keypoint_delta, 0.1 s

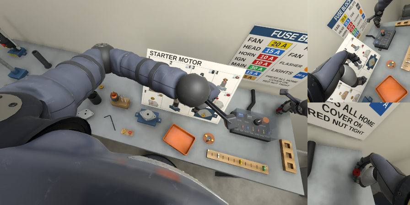R 686 692 305, 0 100 -1, 77 1 63, 20, tips 15 28 124, 24 64 125, 7 62 125, -10 40 62, -21 40 56. L 173 455 220, 0 100 0, -75 0 -66, 44, tips 15 -17 124, 24 -77 125, 6 -77 125, -10 -40 66, -22 -39 60. Base. Head 23 63. Camera 708, 0 89 45, 100 0 0

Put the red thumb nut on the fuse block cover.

R498483499512500510489500491t501511497i499494498m499493497r500500498l500500498 L500500500504500503497500497t500499500i500500500m500500500r500500500l500500500 B500500500 E500500
